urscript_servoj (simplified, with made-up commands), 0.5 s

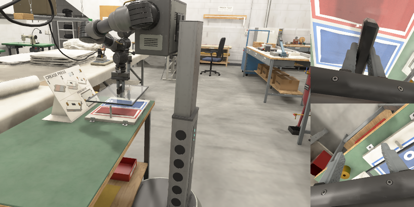R joints 95 51 -121 110 -63 -6 75, 454 -371 207, 0 0 -100, -95 32 0, 70. L joints 77 -15 -113 96 -71 -14 119, 336 -68 141, 1 0 -100, 99 14 0, 20. Torso joints 928. Base. Camera -355 1291 553, 30 -90 -31, -95 -32 3
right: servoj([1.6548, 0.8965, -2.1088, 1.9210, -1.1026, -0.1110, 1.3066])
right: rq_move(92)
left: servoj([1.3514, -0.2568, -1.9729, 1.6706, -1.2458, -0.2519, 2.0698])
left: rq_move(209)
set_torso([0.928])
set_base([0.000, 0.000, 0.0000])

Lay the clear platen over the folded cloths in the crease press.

right: servoj([1.6542, 0.8979, -2.1093, 1.9236, -1.1018, -0.1135, 1.3073])
left: servoj([1.3252, -0.2642, -1.9900, 1.6270, -1.2362, -0.2512, 2.0508])
left: rq_move(255)
set_base([0.000, 0.000, -0.0001])
